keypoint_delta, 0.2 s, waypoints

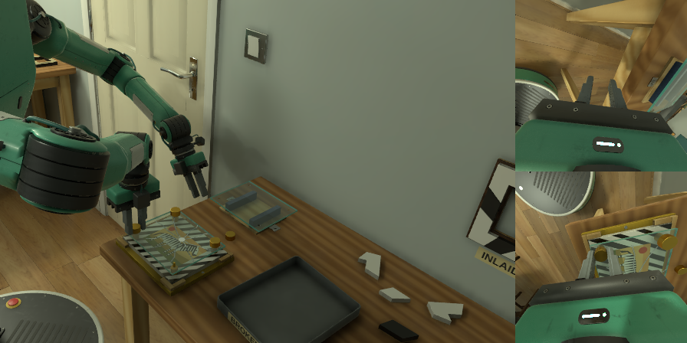R -226 671 865, 0 100 0, 73 0 68, 24. L -104 755 1164, 41 86 -30, 69 -51 -51, 30. Base. Camera 1529, 5 49 87, 100 -10 0

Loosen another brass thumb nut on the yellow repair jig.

R500500502523499512472499490 L500500500 B500500500
